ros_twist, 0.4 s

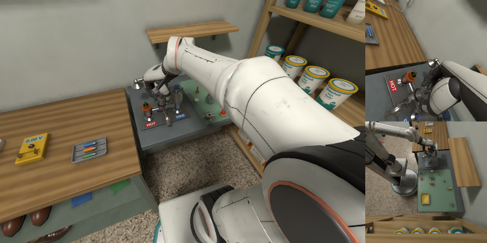R 549 69 979, 15 -14 -98, 83 56 4, 38, tips 22 37 177, 33 97 178, 9 96 178, -14 57 94, -30 56 85. Base. Head -17 49. Camera 15 133 1416, 63 -20 -75, -30 -96 0

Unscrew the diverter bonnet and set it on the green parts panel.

twist: {linear: {x: 0.000, y: -0.001, z: 0.000}, angular: {x: 0.00, y: 0.00, z: 0.00}}
gripper: {position: 0.017}
thumb: {thumb_x: 0.002, thumb_y: 0.015, thumb_z: 0.001}
index: {index_x: 0.000, index_y: -0.015, index_z: 0.000}
middle: {middle_x: 0.000, middle_y: -0.011, middle_z: 0.000}
ring: {ring_x: 0.000, ring_y: 0.000, ring_z: 0.000}
little: {little_x: 0.000, little_y: 0.000, little_z: 0.000}
cmd_vel: {linear: {x: 0.000, y: 0.000}, angular: {z: 0.000}}
head: {pan: 0.00, tilt: 0.00}
